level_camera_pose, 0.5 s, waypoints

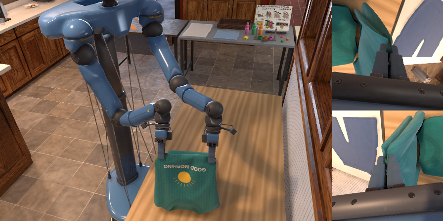R -61 887 887, -7 88 -46, 14 47 87, 8. L 160 887 852, -7 89 -46, -14 -46 -87, 8. Base. Camera 2034, -3 58 81, 100 4 0
R485722472493588454514547587008 L540722463493589454486454413008 B500500500

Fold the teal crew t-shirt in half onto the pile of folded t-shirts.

R486728481493590456514545588007 L541728472493590456486455412007
